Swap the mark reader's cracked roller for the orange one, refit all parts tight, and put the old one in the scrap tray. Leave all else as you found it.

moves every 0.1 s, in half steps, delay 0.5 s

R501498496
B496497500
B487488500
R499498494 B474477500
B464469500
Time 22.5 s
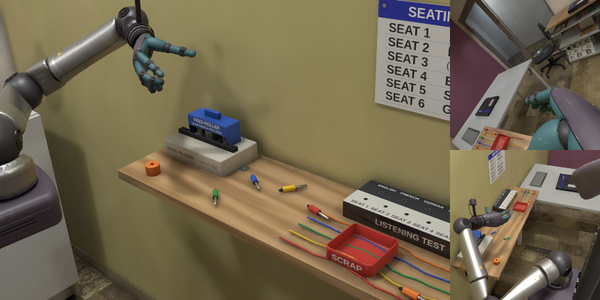C527 R468600555584523451447512416096t515488623i521606624m504606625r487607622l472604602e362628607

B460465500
B462466500
B468472500
B480483499
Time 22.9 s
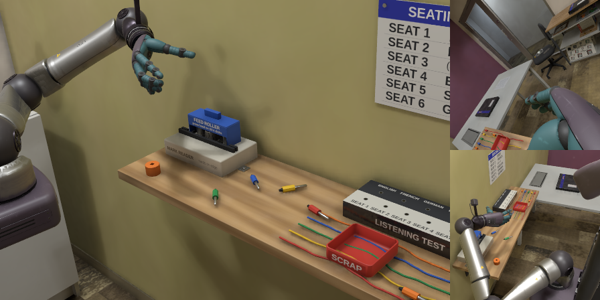C527 R467600549584523450447511416096t515488623i521606624m504606625r487607622l472604602e361628601

hold
hold
R501502504
hold
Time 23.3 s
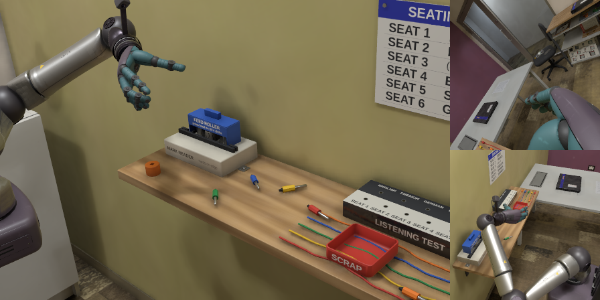C527 R463600527584523451447512416096t515488623i521606624m504606625r487607622l472604602e357628580

hold
hold
hold
hold
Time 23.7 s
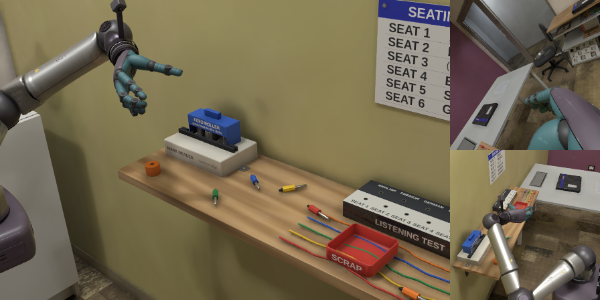C527 R463600526584523450447511416096t515488623i521606624m504606625r487607622l472604602e357628578

hold
Rr500497501
Ri501500500m501500500r500476499l501488505
Ri502500500m502500500r501442481l504457504
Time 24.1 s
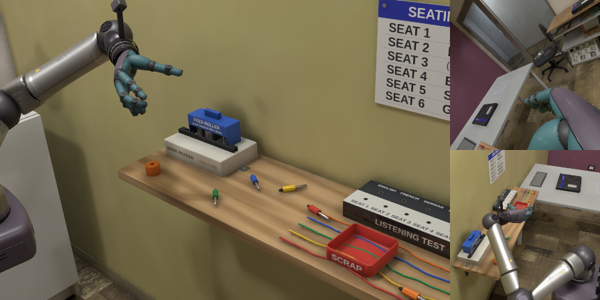C527 R463600526584523450447512416096t515488623i521606624m504606625r487607622l472604602e357628578

Ri502500500r502441455l507438480
Rr502464451l505451456
Rr501490469l503479458
hold
Rr501500498
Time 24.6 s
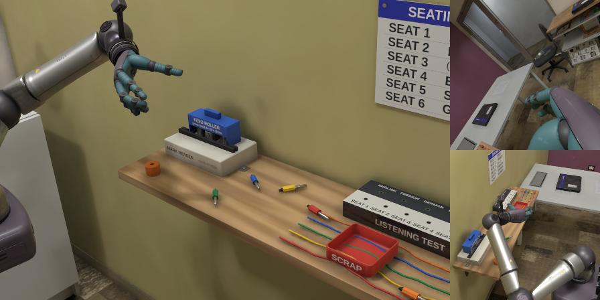C527 R463600526584523450447512416096t515488623i522605624m505606625r487576619l473586609e357628578

Rt500508501i500489501m500492500r501501495l500501496
R500500500497498504500t500512501i500485501m500488500
R501502504495494509500t500514501i501487500m500488500
R502504512490488517500t500512500i501489500m500488500
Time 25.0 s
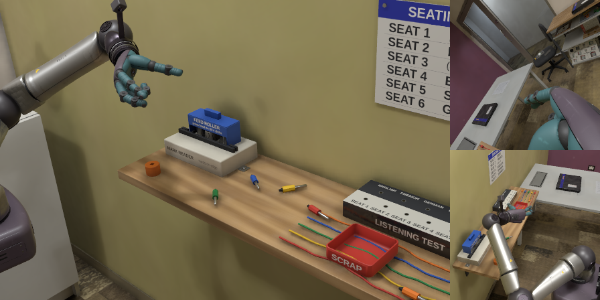C527 R463600526584523450447512416096t515488623i523606624m506606625r489539571l478538563e357628578

R502508516485484524500t500513500i500488500m500488500
R503510523480480532500t500513500i500488500m500488500
R505512527477478535500t500512500i500488500m501488500
R504510529477478537500t500510500i500488500m501488500
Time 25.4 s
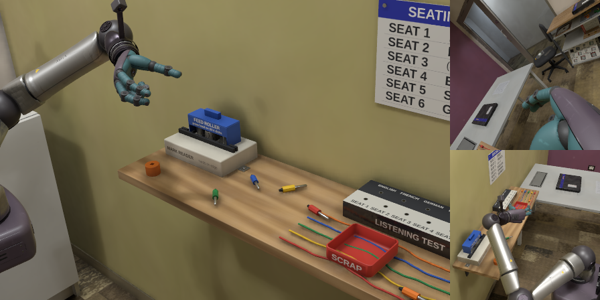C527 R463600526584524451448510415079t515500624i523591625m506595625r490540566l478539560e356628578

R506512529477476537500t500509500i500495500m500488500
R506510529477476537500t500508500i500495500m500495500
R506512531477474537500t500503500m500495500
R506512531477474537500t500503500
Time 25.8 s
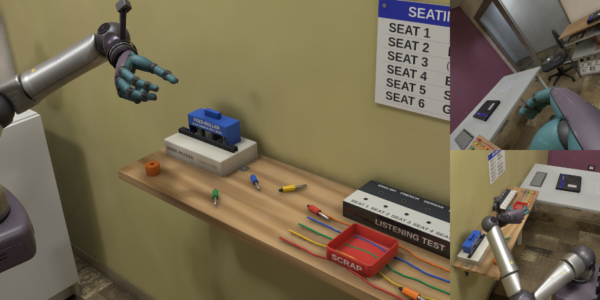C527 R464602530584532456456494411048t515515624i524576625m506580625r490540566l478539560e352626577

R506512531477474535500t500506499i499496499m500495499
R506512533477472535500t500501500i500499500m500499500
R508512533477472535500t500501500
R508514533477470535500t500499500
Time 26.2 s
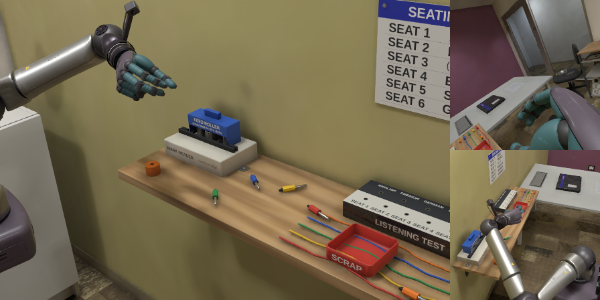C527 R465604535581544462471475408030t515524624i524568626m506570625r490540566l478539560e347623576

R508514533477470533500i500501500
R507514535477470533500t500499500
R507514535480468532500
R507514537480468532500
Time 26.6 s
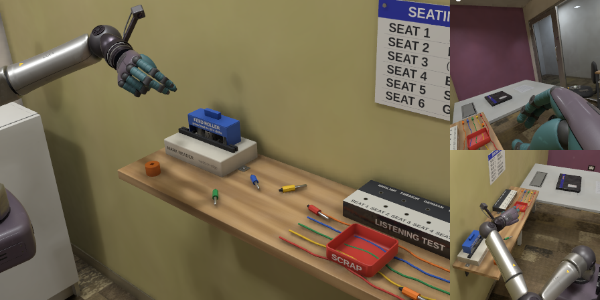C527 R465607541577556468491459409025t515527624i524566625m507567625r490540566l478539560e343617575

R507514537480466532500
R507516537480466532500
R509516538480466532500
R509516538482464530500
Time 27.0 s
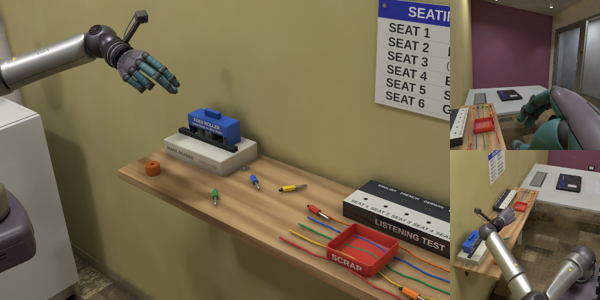C527 R467610547570566472515448416026t515526624i524567625m507567625r490540566l478539560e339611573

R509516540482464530500
R509518540484462530500
R509518541484462528500
R509518541484460528500
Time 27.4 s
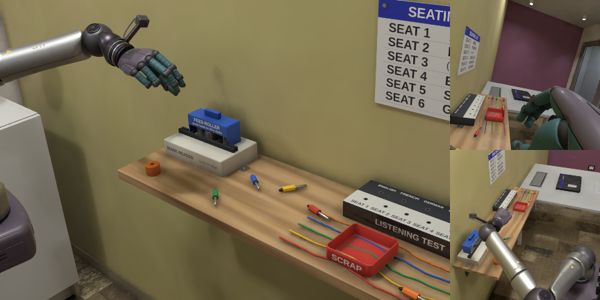C527 R467613554562574476539444427026t515526624i524567625m507567625r490540566l478539560e336603570

R508518543486460526500
R508518543488458527500
R508518543490458527500
R511518542491458525500
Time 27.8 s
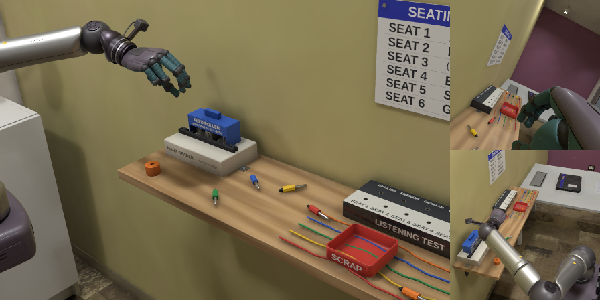C527 R469616561554582480561446442026t515526624i524567625m507567625r490540566l478539560e336593566

R510518544493456525500
R510520544493456523500
R510520544497454524500
R510520544497454522500
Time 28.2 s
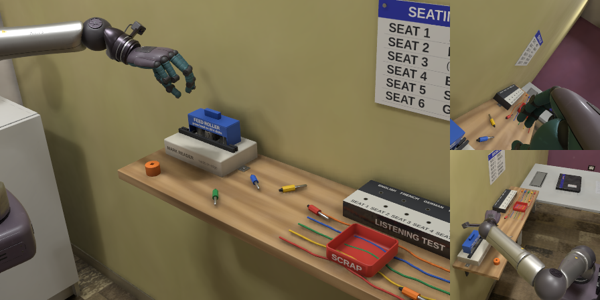C527 R470619568545588485580453462026t515526624i524567625m507567625r490540566l478539560e338581562

R510520546499454522500
R510520546501454520500
R510520544503454521500
R509518541506456519500
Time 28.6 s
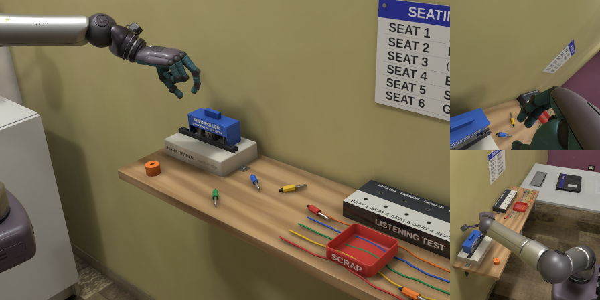C527 R471623576535593490592463485026t515526624i524567625m507567625r490540566l478539560e344569555

R507514537506460517500
R506510529506470513500
R504504519505480509500
R501502510
